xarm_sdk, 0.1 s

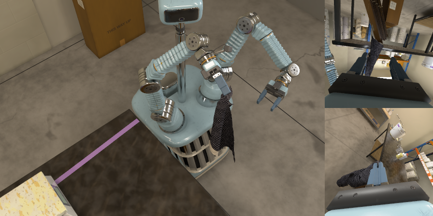R 445 -170 1172, 91 -16 -38, 24 -55 80, 3. L 436 139 816, 21 -96 -17, 98 21 0, 64. Camera 1017 -846 2250, -50 33 -80, 62 78 -6
right.set_servo_cartesian([444.7, -169.9, 1172.2, 115.7, -27.4, 67.7])
right.set_gripper_position(24)
left.set_servo_cartesian([436.4, 138.8, 816.1, 178.3, 80.1, 100.6])
left.set_gripper_position(579)

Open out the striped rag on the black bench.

right.set_servo_cartesian([444.7, -169.9, 1172.2, 115.7, -27.4, 67.6])
right.set_gripper_position(29)
left.set_servo_cartesian([436.5, 138.8, 816.1, 178.4, 80.1, 100.6])
